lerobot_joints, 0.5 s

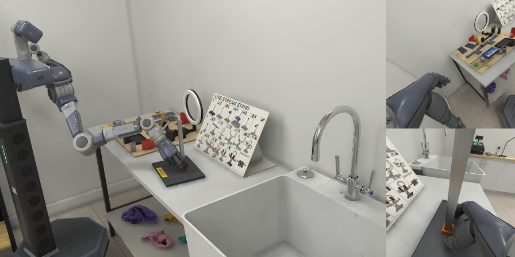R joints 96 47 -59 72 6 -66 92, 326 -757 40, 43 -24 -87, -46 -89 2, 35, tips 14 22 124, 23 71 125, 6 71 125, -10 42 59, -22 41 54. L joints 96 85 -54 110 112 -90 -2, 349 328 293, -8 -16 -98, -91 42 0, 96, tips 15 12 123, 21 -106 124, 4 -106 125, -13 -107 122, -28 -104 102. Torso joints 540. Base. Camera -765 -1977 828, 65 67 -36, 70 -71 -8
{"right_j1.pos": 95.6, "right_j2.pos": 47.4, "right_j3.pos": -58.9, "right_j4.pos": 72.0, "right_j5.pos": 5.6, "right_j6.pos": -65.7, "right_j7.pos": 91.8, "right_grip.pos": 36, "right_thumb_x.pos": 14.4, "right_thumb_y.pos": 21.8, "right_thumb_z.pos": 124.4, "right_index_x.pos": 23.3, "right_index_y.pos": 71.4, "right_index_z.pos": 125.2, "right_middle_x.pos": 5.8, "right_middle_y.pos": 71.3, "right_middle_z.pos": 125.3, "right_ring_x.pos": -10.2, "right_ring_y.pos": 41.7, "right_ring_z.pos": 59.0, "right_little_x.pos": -22.1, "right_little_y.pos": 40.6, "right_little_z.pos": 53.6, "left_j1.pos": 95.8, "left_j2.pos": 84.9, "left_j3.pos": -54.0, "left_j4.pos": 109.8, "left_j5.pos": 112.2, "left_j6.pos": -89.8, "left_j7.pos": -2.4, "left_grip.pos": 100, "left_thumb_x.pos": 15.1, "left_thumb_y.pos": 12.0, "left_thumb_z.pos": 123.1, "left_index_x.pos": 21.1, "left_index_y.pos": -105.7, "left_index_z.pos": 124.2, "left_middle_x.pos": 4.0, "left_middle_y.pos": -106.2, "left_middle_z.pos": 125.3, "left_ring_x.pos": -12.5, "left_ring_y.pos": -106.9, "left_ring_z.pos": 121.5, "left_little_x.pos": -28.1, "left_little_y.pos": -104.4, "left_little_z.pos": 102.2, "t1.pos": 540.5, "forward.pos": 0.0, "left.pos": 0.0, "turn_left.pos": 0.0}

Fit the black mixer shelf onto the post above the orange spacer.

{"right_j1.pos": 95.7, "right_j2.pos": 48.1, "right_j3.pos": -58.1, "right_j4.pos": 73.4, "right_j5.pos": 6.4, "right_j6.pos": -67.4, "right_j7.pos": 90.9, "right_grip.pos": 37, "right_thumb_x.pos": 14.6, "right_thumb_y.pos": 21.6, "right_thumb_z.pos": 124.4, "right_index_x.pos": 23.4, "right_index_y.pos": 71.2, "right_index_z.pos": 125.2, "right_middle_x.pos": 5.8, "right_middle_y.pos": 70.7, "right_middle_z.pos": 125.2, "right_ring_x.pos": -10.1, "right_ring_y.pos": 41.3, "right_ring_z.pos": 64.0, "right_little_x.pos": -21.7, "right_little_y.pos": 40.0, "right_little_z.pos": 57.7, "left_j1.pos": 95.9, "left_j2.pos": 84.9, "left_j3.pos": -54.0, "left_j4.pos": 109.8, "left_j5.pos": 112.2, "left_j6.pos": -89.8, "left_j7.pos": -2.4, "left_grip.pos": 100, "left_thumb_x.pos": 15.1, "left_thumb_y.pos": 12.0, "left_thumb_z.pos": 123.1, "left_index_x.pos": 21.1, "left_index_y.pos": -105.7, "left_index_z.pos": 124.2, "left_middle_x.pos": 4.0, "left_middle_y.pos": -106.2, "left_middle_z.pos": 125.3, "left_ring_x.pos": -12.5, "left_ring_y.pos": -106.9, "left_ring_z.pos": 121.5, "left_little_x.pos": -28.1, "left_little_y.pos": -104.4, "left_little_z.pos": 102.2, "t1.pos": 540.5, "forward.pos": 0.0, "left.pos": 0.1, "turn_left.pos": 0.0}
